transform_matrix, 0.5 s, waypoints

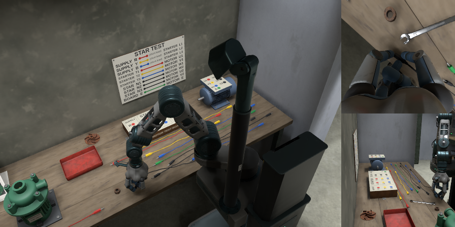R 291 430 812, -1 8 -100, 4 -100 -8, 0, tips 0 -28 162, 24 0 161, 0 -23 98, 1 0 146. Base. Camera -532 624 2006, 67 -32 -67, -49 -87 -7
matrix: 0.999 0.042 -0.013 0.291 0.043 -0.996 0.077 0.430 -0.009 -0.078 -0.997 0.812; gripper: 0.000; thumb: 0.000 -0.028 0.162; index: 0.024 0.000 0.161; middle: 0.000 -0.023 0.098; ring: 0.001 0.000 0.146
base: 0.000 0.000 0.000

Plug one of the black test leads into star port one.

matrix: 0.999 0.042 -0.012 0.291 0.043 -0.996 0.077 0.429 -0.009 -0.078 -0.997 0.812; thumb: 0.000 0.000 0.152; index: 0.006 0.000 0.154; middle: 0.000 -0.023 0.099; ring: 0.009 0.000 0.140
